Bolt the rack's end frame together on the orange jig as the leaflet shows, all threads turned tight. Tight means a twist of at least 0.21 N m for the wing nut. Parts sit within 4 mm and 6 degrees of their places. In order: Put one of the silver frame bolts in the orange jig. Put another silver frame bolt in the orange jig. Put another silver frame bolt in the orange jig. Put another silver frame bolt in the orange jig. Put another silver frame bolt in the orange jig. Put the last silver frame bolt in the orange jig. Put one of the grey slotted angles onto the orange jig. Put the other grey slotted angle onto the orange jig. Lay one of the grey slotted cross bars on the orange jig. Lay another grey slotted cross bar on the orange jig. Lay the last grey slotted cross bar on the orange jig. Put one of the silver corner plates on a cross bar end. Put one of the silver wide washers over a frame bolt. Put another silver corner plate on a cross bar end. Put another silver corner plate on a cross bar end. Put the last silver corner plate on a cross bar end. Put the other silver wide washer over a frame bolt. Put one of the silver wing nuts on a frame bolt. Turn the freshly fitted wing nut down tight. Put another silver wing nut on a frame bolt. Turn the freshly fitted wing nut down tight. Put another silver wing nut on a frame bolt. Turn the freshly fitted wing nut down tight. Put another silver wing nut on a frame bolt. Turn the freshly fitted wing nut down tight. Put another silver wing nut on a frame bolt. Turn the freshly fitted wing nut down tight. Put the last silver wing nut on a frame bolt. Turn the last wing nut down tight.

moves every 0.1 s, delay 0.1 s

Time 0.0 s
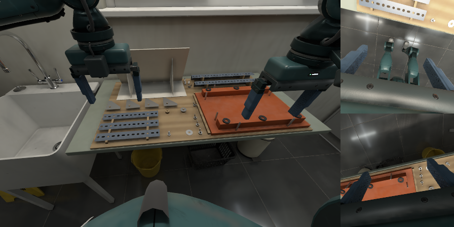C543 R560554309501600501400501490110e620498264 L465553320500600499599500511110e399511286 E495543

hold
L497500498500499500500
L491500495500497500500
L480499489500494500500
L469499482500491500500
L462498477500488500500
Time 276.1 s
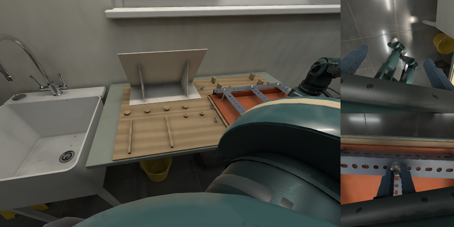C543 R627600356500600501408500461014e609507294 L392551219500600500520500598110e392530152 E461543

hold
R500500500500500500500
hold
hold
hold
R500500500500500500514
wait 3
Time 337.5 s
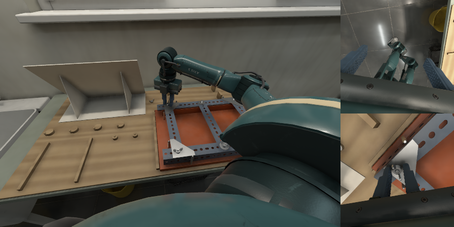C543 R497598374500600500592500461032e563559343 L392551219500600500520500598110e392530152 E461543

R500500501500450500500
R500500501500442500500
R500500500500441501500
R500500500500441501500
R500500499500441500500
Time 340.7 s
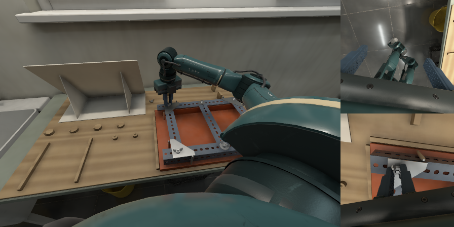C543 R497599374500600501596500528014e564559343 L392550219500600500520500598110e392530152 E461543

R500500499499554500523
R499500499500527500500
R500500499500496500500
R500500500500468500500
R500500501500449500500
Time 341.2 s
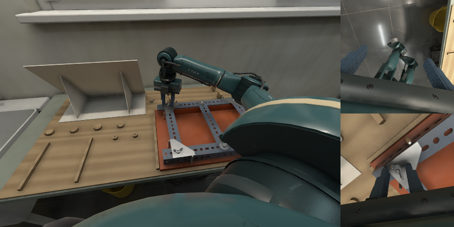C543 R497599374500600500599500483037e563559343 L392551219500600500520500598110e392530152 E461543

R500500500500442500500
R500500500500441500500
R500500500500441500500
R500500500500441500500
R500500500500441501500
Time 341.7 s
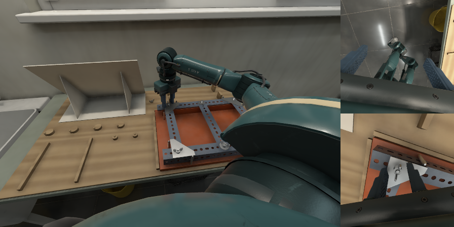C543 R497599374500600500561500580037e564557343 L392551219500600500520500598110e392530152 E461543

R500500500500441501500
R500500500500441500500
R500500500500441500500
R500500500500441500500
R500500500500441500463
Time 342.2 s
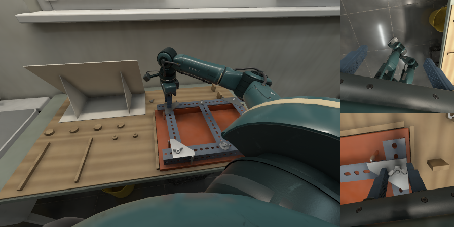C543 R497599374500600500455500589037e564556343 L392551219500600500520500598110e392530152 E461543

R500500500500441500500
R500500500500445500500
R500500500500466500500
R500500500500488500500
R500500500500498500500
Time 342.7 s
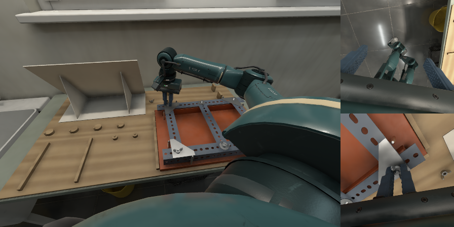C543 R497599374500600500403500524014e564555343 L392550219500600500520500598110e392530152 E461543

hold
R500500500500504500500
R500500500500525500500
R500500500500547500500
R500500500500557500500
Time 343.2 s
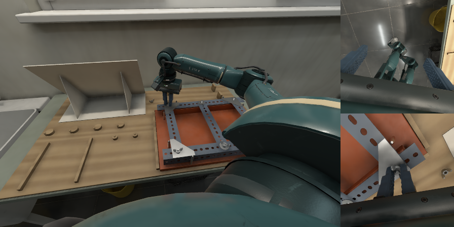C543 R497599374500600500412500547014e564555343 L392551219500600500520500598110e392530152 E461543

R500500500500559500500
R500500500500560500500
R500500500500559500500e500500500
R500500500500559500500
R500500500500559500500
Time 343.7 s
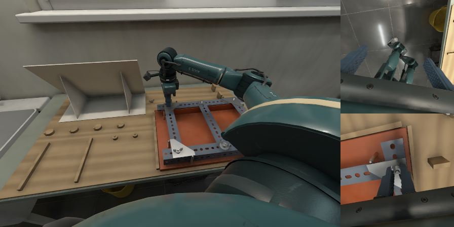C543 R497599374500600500503500600014e564556343 L392551219500600500520500598110e392530152 E461543

R500500499499560500500
R500500499499559500500
R500500499499559499500
R500500499500559499500
R500500499500559500500
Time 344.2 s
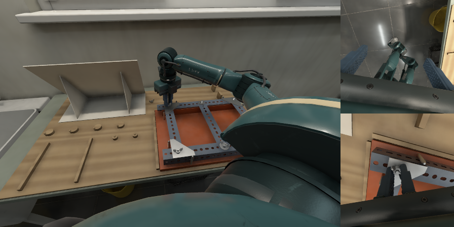C543 R497599375500600500592500540014e564558343 L392551219500600500520500598110e392530152 E461543

R500500499500554500523
R500500498499527500500
R499500499499496500500
R500500501500468500500
R500500501500449500500
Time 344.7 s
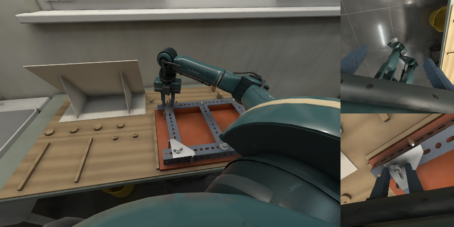C543 R497599374500600500600500496037e563559343 L392551219500600500520500598110e392530152 E461543

R500499500500442500500
R500500500500441501500
R500500500500441501500
R500500500500441500500
R500500500500441500500
